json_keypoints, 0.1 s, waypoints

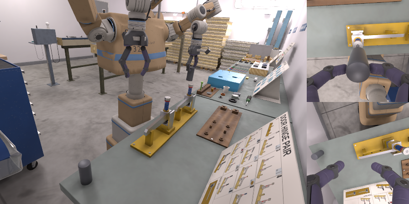R 357 -292 1147, 0 0 -100, 12 99 0, 50, tips 0 -33 146, 0 33 147. L 314 160 1089, -1 0 -100, 19 -98 0, 32, tips 0 25 129, 0 -24 130. Base. Camera 829 -672 1311, -63 65 -42, 69 72 8
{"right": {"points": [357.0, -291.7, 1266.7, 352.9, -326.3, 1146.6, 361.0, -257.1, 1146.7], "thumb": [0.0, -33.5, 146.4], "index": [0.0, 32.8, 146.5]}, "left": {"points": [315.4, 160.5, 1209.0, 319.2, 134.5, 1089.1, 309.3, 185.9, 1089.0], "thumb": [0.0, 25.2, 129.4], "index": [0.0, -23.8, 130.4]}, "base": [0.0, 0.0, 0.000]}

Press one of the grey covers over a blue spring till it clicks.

{"right": {"points": [356.8, -291.7, 1266.6, 353.0, -326.1, 1146.6, 361.0, -257.7, 1146.5], "thumb": [0.0, -34.1, 145.6], "index": [0.0, 32.6, 146.7]}, "left": {"points": [329.2, 162.8, 1197.5, 332.1, 144.2, 1077.5, 324.5, 181.6, 1077.5], "thumb": [0.0, 19.9, 127.6], "index": [0.0, -15.5, 127.7]}}
